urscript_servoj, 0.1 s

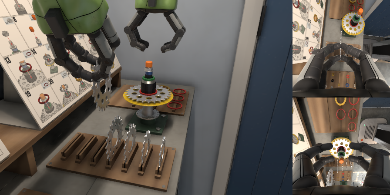R joints -9 -11 81 40 127 140 -45, 515 -126 169, 1 1 -100, -100 0 -1, 36, tips 18 -26 130, 18 26 130, -18 26 130, -18 -26 131. L joints 1 8 62 35 80 -132 60, 573 78 181, -2 -51 -86, -100 -6 6, 0, tips 18 4 145, 18 -7 146, -18 -7 145, -18 5 145. Torso joints 784. Base. Camera 397 435 300, 22 -89 -41, -97 -24 2
servoj([-0.1604, -0.1985, 1.4118, 0.6951, 2.2083, 2.4414, -0.7807]) # right
rq_move(182) # right
set_thumb([0.018, -0.026, 0.130]) # right
set_index([0.018, 0.026, 0.130]) # right
set_middle([-0.018, 0.026, 0.130]) # right
set_ring([-0.018, -0.026, 0.131]) # right
servoj([0.0179, 0.1351, 1.0860, 0.6137, 1.4018, -2.3087, 1.0559]) # left
rq_move(255) # left
set_thumb([0.018, 0.004, 0.145]) # left
set_index([0.018, -0.007, 0.146]) # left
set_middle([-0.018, -0.007, 0.145]) # left
set_ring([-0.018, 0.005, 0.145]) # left
set_torso([0.784])
set_base([0.000, 0.000, 0.0000])

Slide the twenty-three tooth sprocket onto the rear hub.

servoj([-0.0652, -0.2284, 1.4679, 0.6731, 2.1884, 2.4626, -0.8924]) # right
rq_move(181) # right
set_index([0.018, 0.025, 0.130]) # right
set_ring([-0.018, -0.027, 0.131]) # right
servoj([0.0597, 0.1602, 1.1223, 0.4870, 1.5234, -2.3011, 1.2224]) # left
set_thumb([0.018, -0.015, 0.134]) # left
set_index([0.018, 0.022, 0.127]) # left
set_middle([-0.018, 0.022, 0.128]) # left
set_ring([-0.018, -0.024, 0.127]) # left
set_base([0.000, 0.000, -0.0005])
